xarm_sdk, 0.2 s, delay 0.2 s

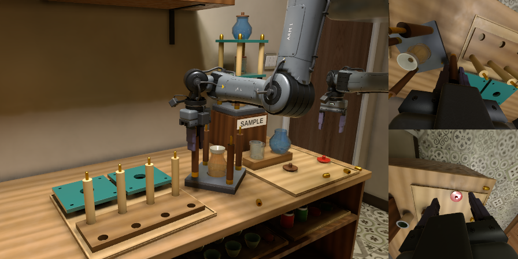R 301 -300 944, 0 0 -100, -95 -31 0, 72. L 339 363 969, 0 0 -100, -19 98 0, 23. Base. Camera -466 886 1292, 81 -52 -27, -54 -84 1
right.set_servo_cartesian([300.6, -300.0, 943.6, -179.9, 0.1, -71.8])
right.set_gripper_position(650)
left.set_servo_cartesian([338.8, 362.6, 969.2, 179.8, -0.2, -169.0])
left.set_gripper_position(206)
base.move(0.0, 0.0, 0.0)

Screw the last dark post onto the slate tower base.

right.set_servo_cartesian([300.4, -300.0, 943.5, -179.9, 0.2, -72.0])
left.set_servo_cartesian([381.2, 325.4, 961.7, 180.0, 0.0, -151.6])
left.set_gripper_position(1)
base.move(0.0, 0.2, 0.0)
